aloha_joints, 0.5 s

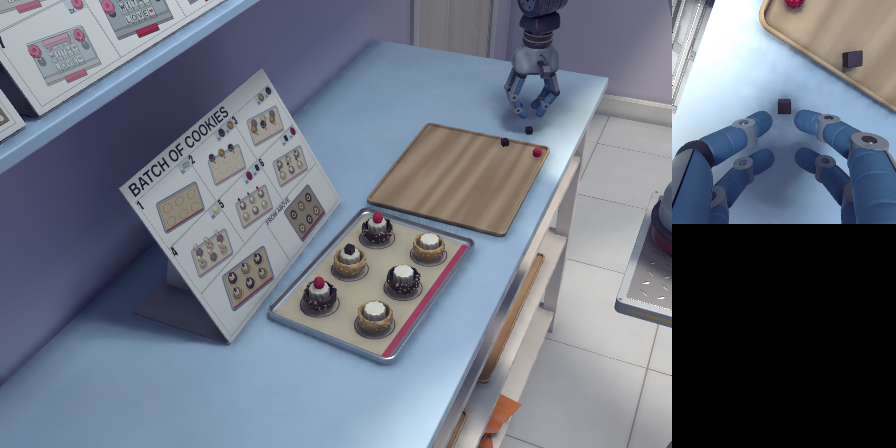R joints 34 24 118 0 38 -66, 682 -262 915, 0 0 -100, 85 53 0, 18, tips 18 -17 147, 18 17 147, -18 17 147, -18 -17 147. Torso joints 385. Camera 328 1240 1743, 39 -69 -60, -88 -46 -5
[0.591, 0.412, 2.065, -0.001, 0.663, -1.152, 0.14, 0.018, -0.017, 0.147, 0.018, 0.017, 0.147, -0.018, 0.017, 0.147, -0.018, -0.017, 0.147, 0.385]

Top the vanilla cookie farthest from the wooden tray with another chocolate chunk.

[0.591, 0.479, 2.085, -0.001, 0.574, -1.138, 0.12, 0.018, -0.015, 0.147, 0.018, 0.015, 0.147, -0.018, 0.015, 0.147, -0.018, -0.015, 0.147, 0.385]
